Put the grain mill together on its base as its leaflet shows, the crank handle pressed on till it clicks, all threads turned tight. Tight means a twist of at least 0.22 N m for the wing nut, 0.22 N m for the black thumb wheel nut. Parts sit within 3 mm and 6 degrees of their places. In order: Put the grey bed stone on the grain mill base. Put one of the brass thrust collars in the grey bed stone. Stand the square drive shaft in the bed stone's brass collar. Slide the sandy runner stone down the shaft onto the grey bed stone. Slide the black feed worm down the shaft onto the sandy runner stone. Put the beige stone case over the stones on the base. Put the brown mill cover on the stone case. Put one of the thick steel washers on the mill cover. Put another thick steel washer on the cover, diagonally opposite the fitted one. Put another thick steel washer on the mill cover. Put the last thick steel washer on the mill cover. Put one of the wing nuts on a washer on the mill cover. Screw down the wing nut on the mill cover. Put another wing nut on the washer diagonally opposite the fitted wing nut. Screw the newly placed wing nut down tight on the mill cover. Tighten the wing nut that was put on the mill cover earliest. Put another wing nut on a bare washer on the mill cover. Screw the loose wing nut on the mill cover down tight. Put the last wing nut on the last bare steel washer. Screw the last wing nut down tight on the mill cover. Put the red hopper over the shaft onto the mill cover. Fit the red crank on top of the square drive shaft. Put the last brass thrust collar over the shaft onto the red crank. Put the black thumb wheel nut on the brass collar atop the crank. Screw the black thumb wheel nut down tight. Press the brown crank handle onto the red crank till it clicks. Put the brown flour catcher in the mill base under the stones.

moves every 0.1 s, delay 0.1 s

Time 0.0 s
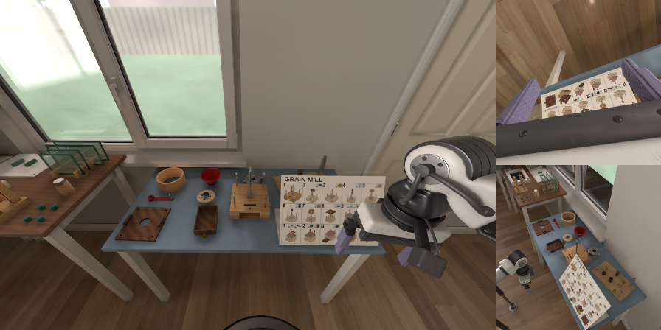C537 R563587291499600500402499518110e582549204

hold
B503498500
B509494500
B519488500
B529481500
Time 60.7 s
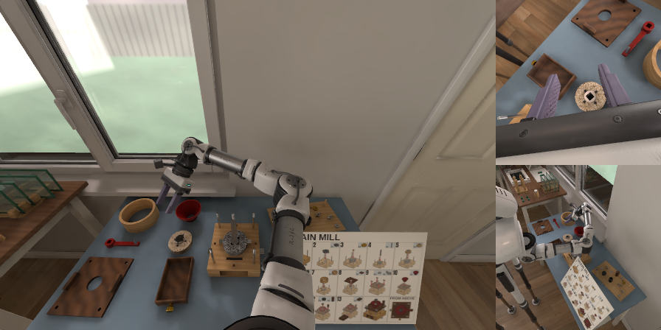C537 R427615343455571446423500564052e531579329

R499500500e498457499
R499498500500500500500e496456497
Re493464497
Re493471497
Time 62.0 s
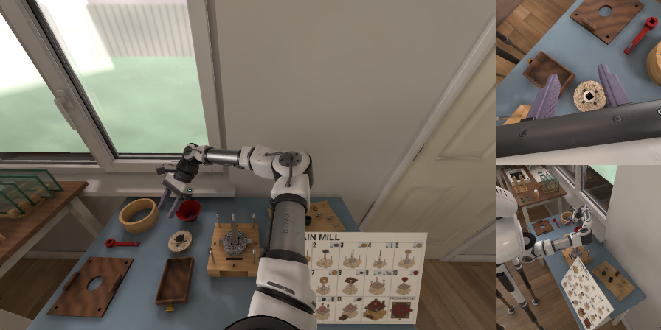C537 R427627344455571446423501564052e527565329

R501554501501500500500
R500553501
R500550501
R501539501
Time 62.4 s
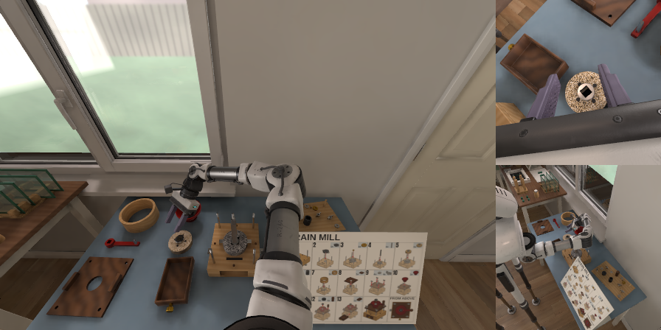C537 R427649344455571446423500564052e525578330

R500526500e495513501
R500512500e496504501
R500504500
hold
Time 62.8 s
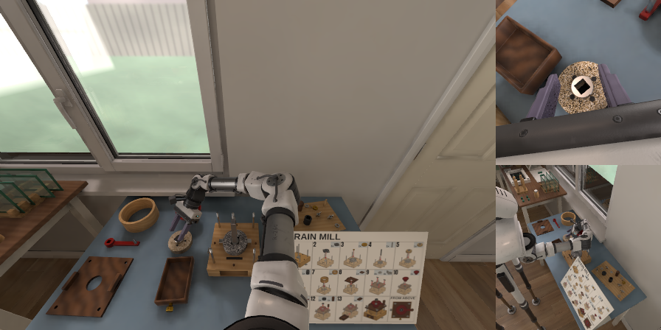C537 R428658344455571446423500564052e524582330

hold
R501506501
R501513500
R501518500
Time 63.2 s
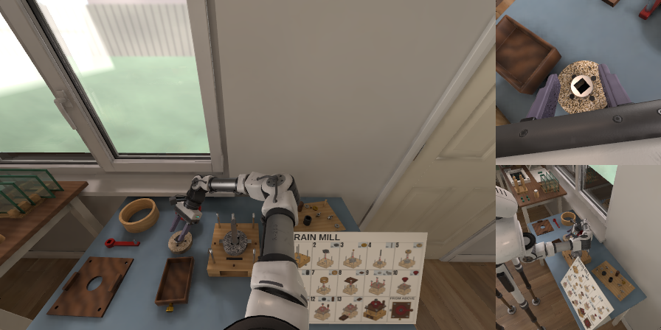C537 R428660344455571446423500564052e523583330

R500519500
R500516500
R500511500
R500506500
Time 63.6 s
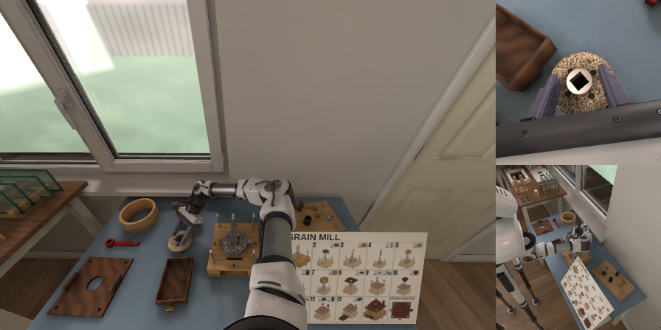C537 R428667344455571446423500564052e522588330

R500502500
hold
R500500500500500500460
R500500500500500500460
R500500500500500500460
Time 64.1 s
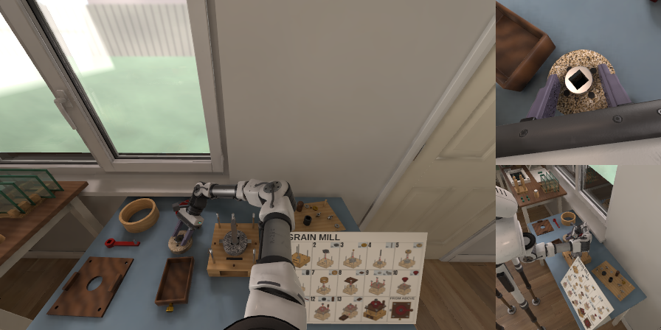C537 R428668344455571446423500564050e522588330

R500500500500500500460
R500500500500500500464
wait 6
R500491500
R500479500
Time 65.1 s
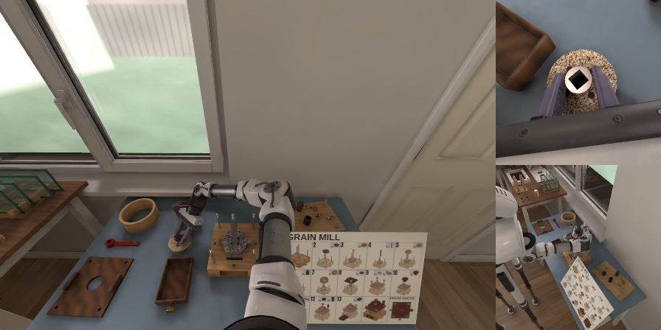C537 R428668344456571446423500564036e522588330

R500463500e508475500
R503452500e511468499
R506447500
R510446499
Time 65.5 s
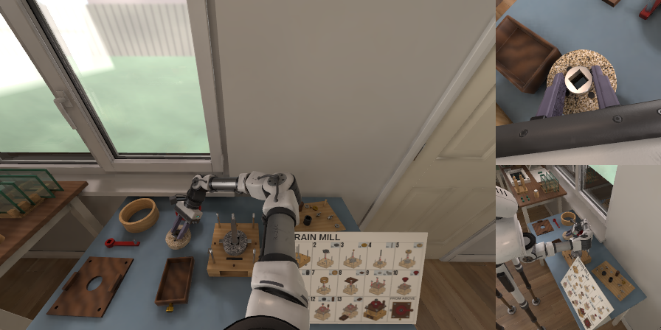C537 R429652344455572446423500564036e527576330

R515448497499499500500
R519449497500498500500e518470492
R524452496500497501500e521470489
R530455496499497501500
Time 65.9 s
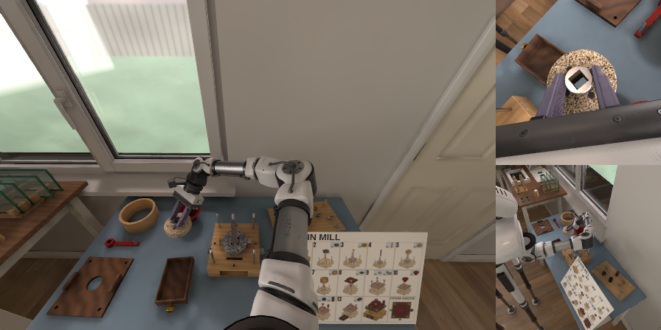C537 R435631343457572446422500563036e535563326

R535459495499497500500
R538462495500497500500
R541466494500497500500e528481481
R544469493499496500500e528482479
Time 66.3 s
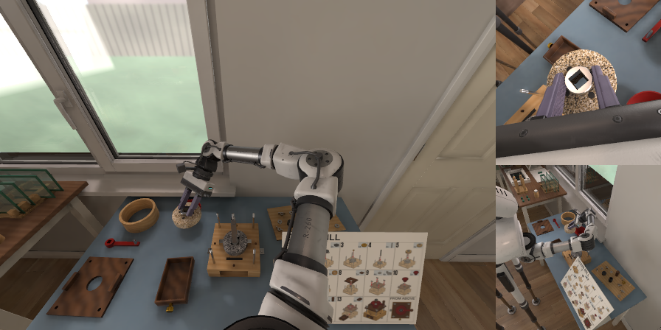C537 R450615341459572444420500560036e547554319

R546471493499496500500e527484478
R546472494499496500500e526486477
R547472494500496500500
R546474494500496501500e527501479
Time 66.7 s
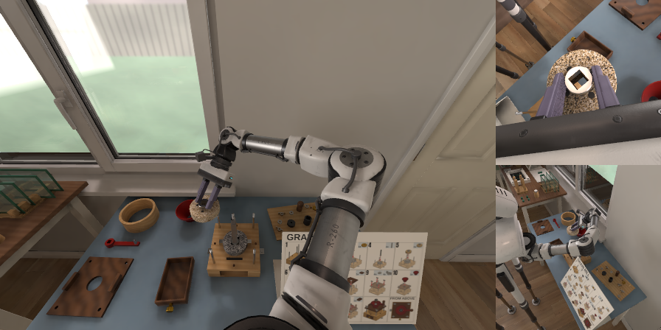C537 R469603338462571441417501555036e557548309

R544485494499496501500e526509481
R540498495499497500500
R525510497
R510514499
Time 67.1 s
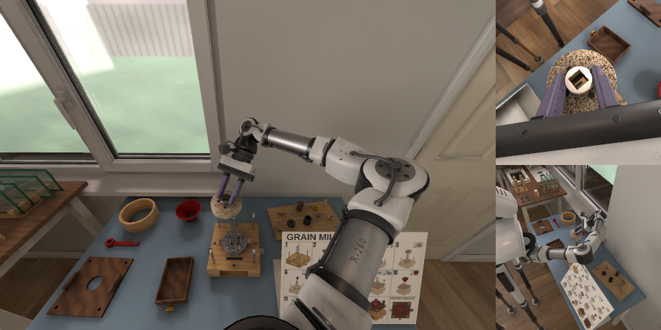C537 R486598336465571439414501551036e566551302

R502511500
hold
hold
R500499500
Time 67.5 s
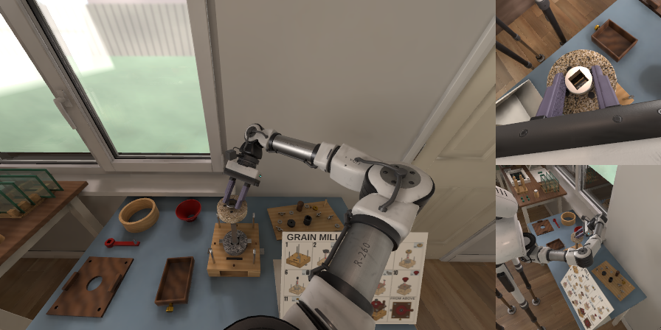C537 R487602335465571439414501551036e567552303

R500500500
R500505500500499500500
R500511500
R500516500
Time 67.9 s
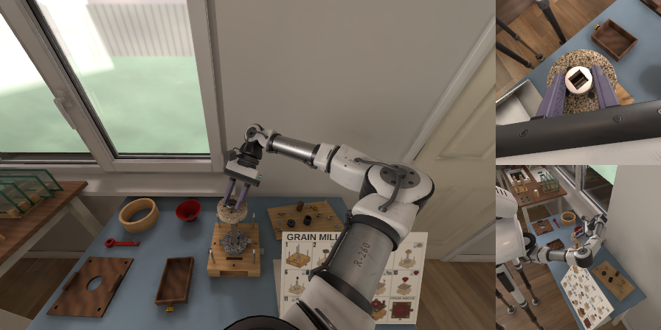C537 R487604335465571439414501550036e567554303

R500517500e501507502
R500518500e500505502
R500518500
R500515500
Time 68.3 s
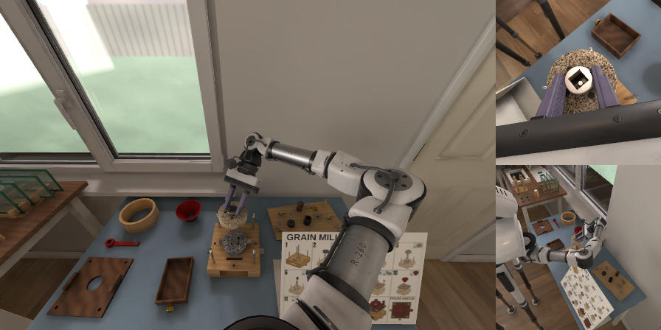C537 R487612335465571439414501550036e567557304

R500512500
R500506500
R500501500
hold
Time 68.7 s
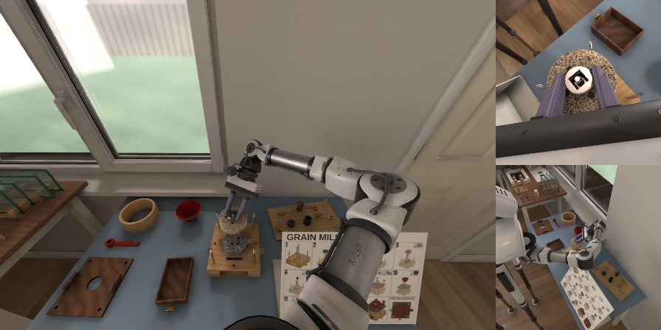C537 R487617335465571439414501550036e567559305

hold
R500500500
R500502500
R500504500
R501505500
R501505500
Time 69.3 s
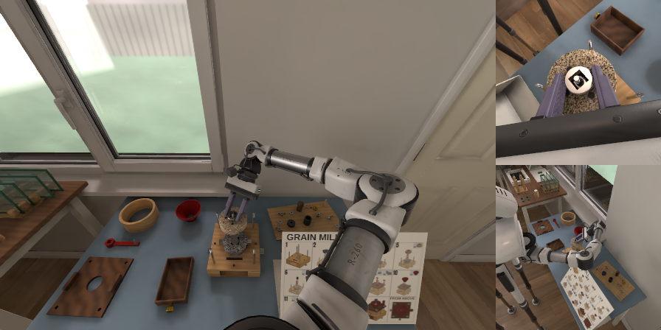C537 R487618335465571439414501550036e567560305

R501504500
hold
hold
hold
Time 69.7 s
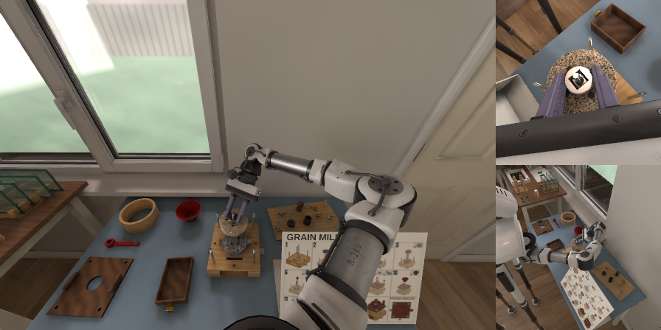C537 R487620335465571439414501550036e567561305

R500507500
R500516500
R499523500
R500526501e499511503
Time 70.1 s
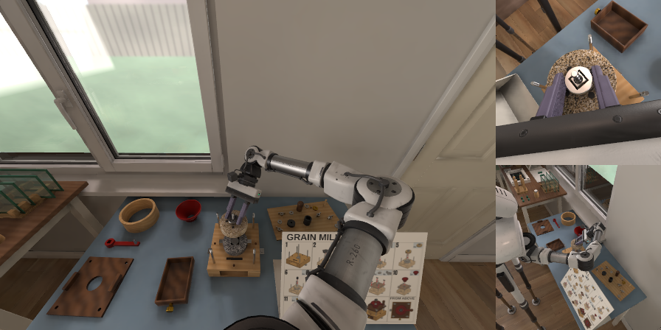C537 R487625335465571439414501550036e567565306

R500528500
R500528500
R500527500
R500527501
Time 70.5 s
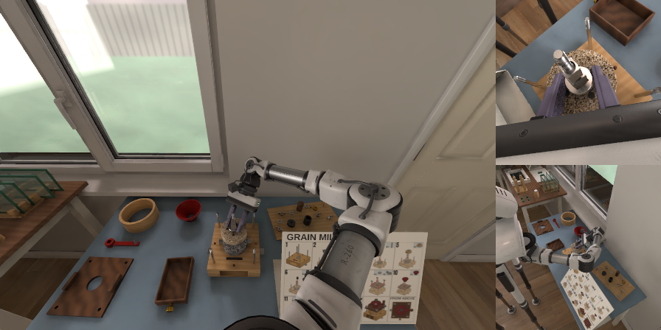C537 R487637335465571439413501550036e567571307

R500522501
R500517500
R500511500
R500507500
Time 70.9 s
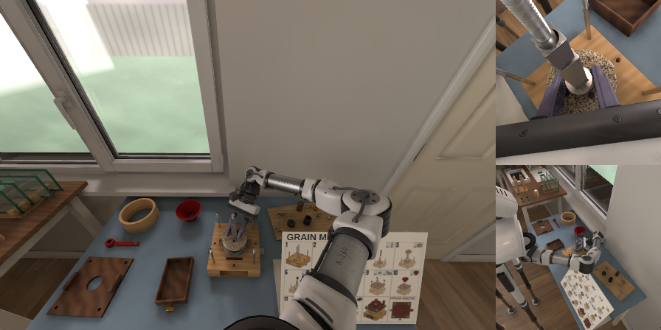C537 R487646335465571439413501550036e566576308

R500503500
hold
hold
R500501500501500500510
R500501500501500500506
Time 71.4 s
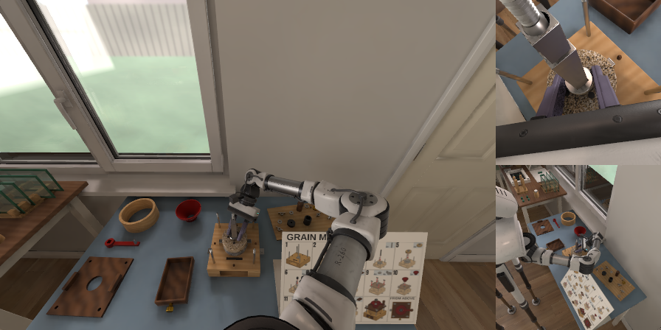C537 R487647335466572439413501550036e566576308

hold
hold
hold
hold
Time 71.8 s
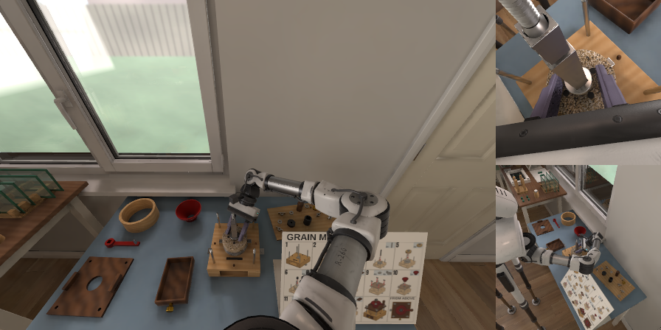C537 R487647336465572440413501550045e566576308

hold
hold
hold
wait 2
R504493506
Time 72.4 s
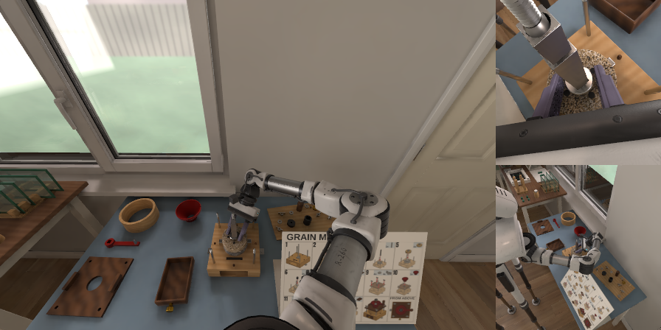C537 R487647336466572439413501550042e566576308

R508484514e498488501
R513472523
R517465527500500500506
R526466524500501499500
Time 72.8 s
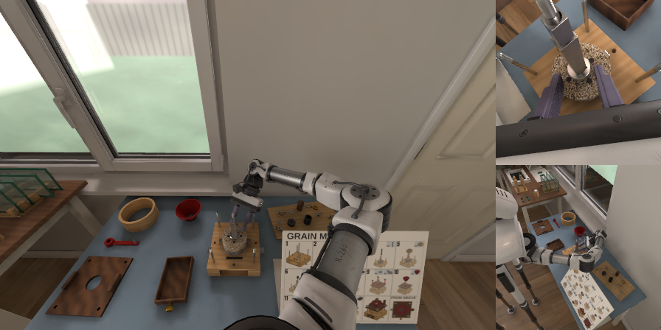C537 R492636344465572440414500550042e565570309

R534475517501502499500
R544487514503503499500e512488488
R551496515504504498500
R555501516504504497500
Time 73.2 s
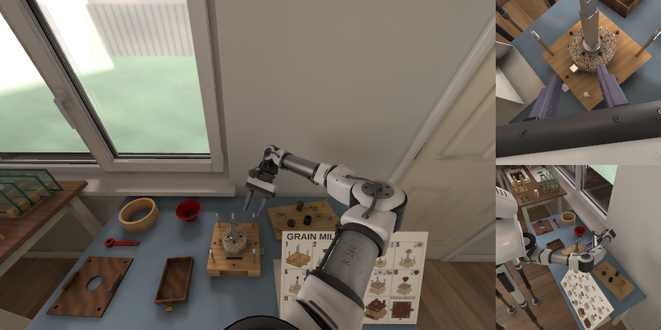C537 R510630351464575444416500554048e569566305

R555503515503504497500
R555502515503504497500
R555501515503504497500e505498494
R554501516504503497500
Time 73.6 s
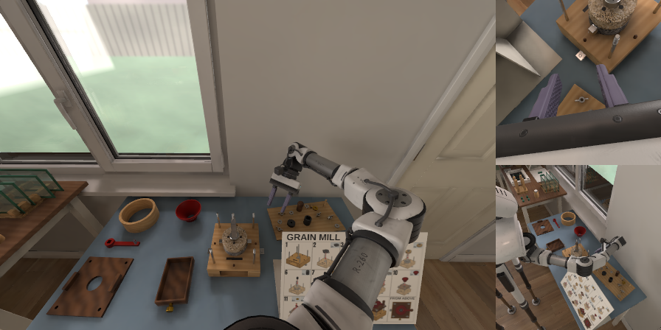C537 R533631358464579450419501559048e573567301

R554502516504503497500
R555505516503504497500
R554509515503504497500
R548521514503503498500
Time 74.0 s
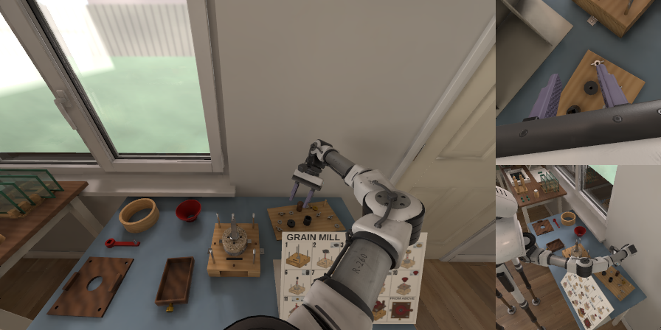C537 R556632365465583456422501563048e572569302

R540534512503502498500
R526545509502501498500
R514549505501501498500
R505541502
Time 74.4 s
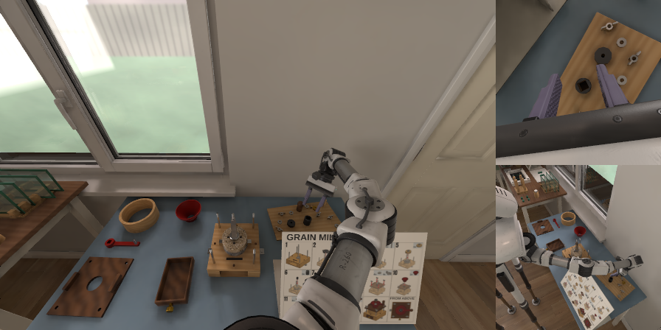C537 R569649369465584459424500565048e567581307

R501529501
R500515501
hold
hold
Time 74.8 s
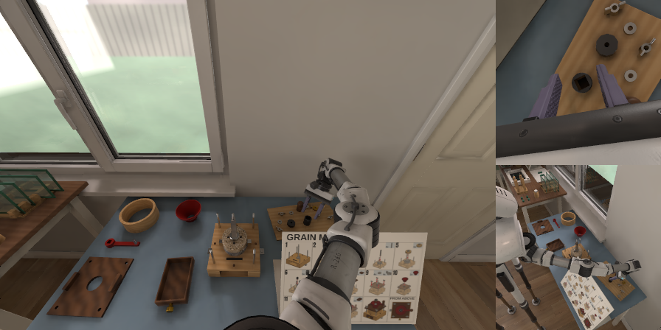C537 R569656369466585459424501565048e565586308

hold
Re499494502
Re498491503
Re496487504
R499500500
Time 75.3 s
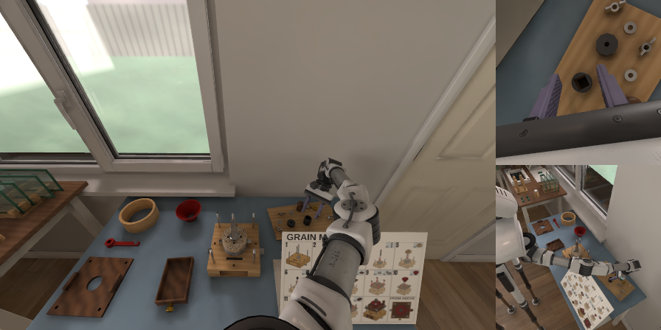C537 R569656369466585459424501565048e565582309

Re495490506
Re494489506
hold
Re497495503
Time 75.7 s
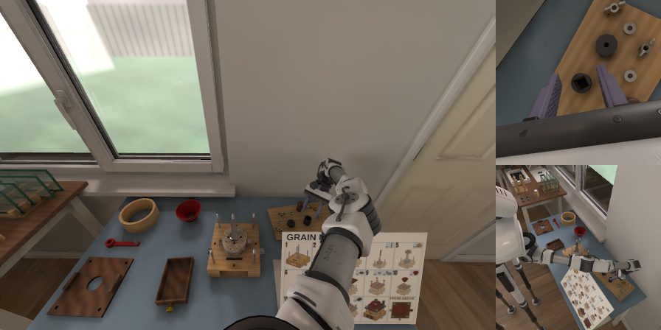C537 R569656369466585459424501565048e563579311

hold
hold
hold
R500507500
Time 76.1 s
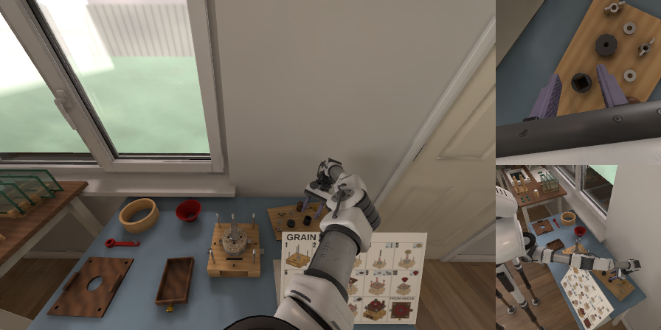C537 R569656369466585459424501565048e562578312

R501514500e499516501
R501520500500499500500e498522500
R501521500e497522500
R500517500e496518501
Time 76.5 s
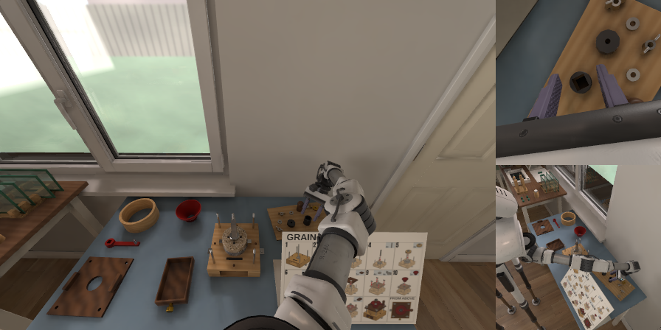C537 R570662369466585459424501564048e561585312

R500511500
R500506500
hold
hold
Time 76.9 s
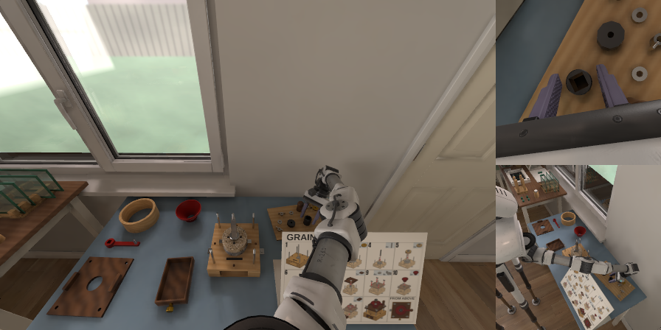C537 R570666369466585459423501564048e560589312

R500499500500500500460
R500499500500500500460
R500500500500500500460
R500500500500500500460
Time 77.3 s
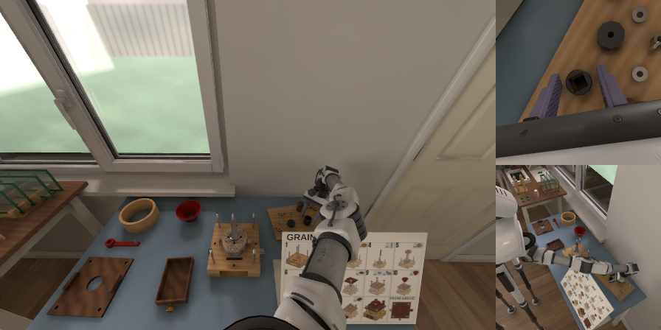C537 R570666369466585459423501564034e560588312

hold
hold
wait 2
R500491500
R500480500
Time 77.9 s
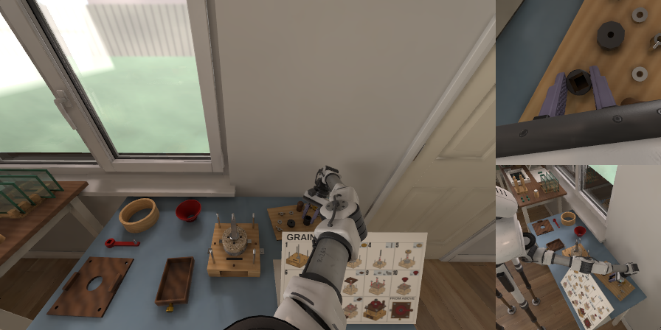C537 R570665369466585459423501564031e561587312

R497465499500502500500
R492456497500504501500
R481455493500507501500
R470460488500511501500
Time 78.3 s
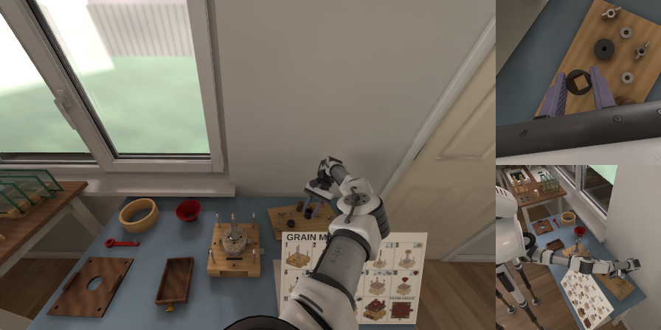C537 R566649368464585461427500569031e569574306

R461466485500515500500
R457471484500517500500e518461469
R456473484500517501500e513463471
R456473484499517501500e509466472
